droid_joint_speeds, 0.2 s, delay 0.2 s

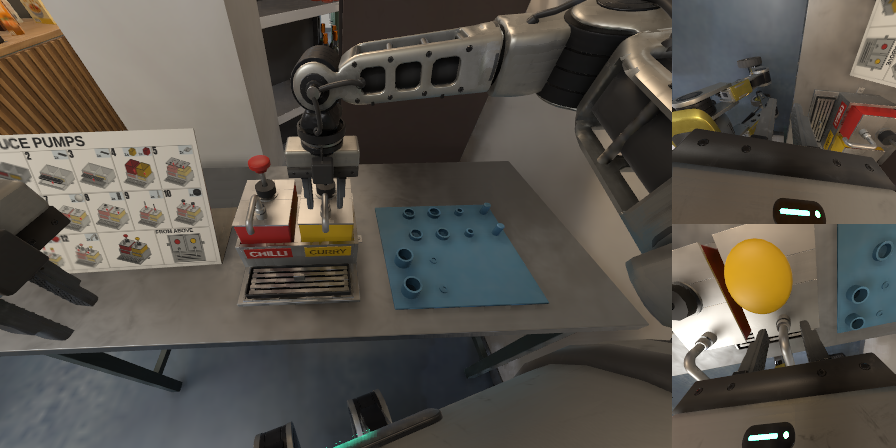R joints 101 30 -103 99 -82 82 82, 444 -103 946, 0 0 -100, -27 -96 0, 44. L joints 115 62 -94 138 -69 93 -36, 280 200 1031, 0 0 -100, 92 -38 0, 22. Torso joints 396. Base. Head -17 49. Camera 115 -23 1267, 63 -19 -75, -29 -96 0

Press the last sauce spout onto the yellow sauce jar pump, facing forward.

[0.31, 0.01, 0.08, -0.04, 0.30, 0.22, -0.02, 0.60, 0.00, 0.00, 0.00, 0.00, 0.00, 0.00, 0.00, 0.80, 0.000, 0.000, 0.000, 0.00, 0.00, 0.00]
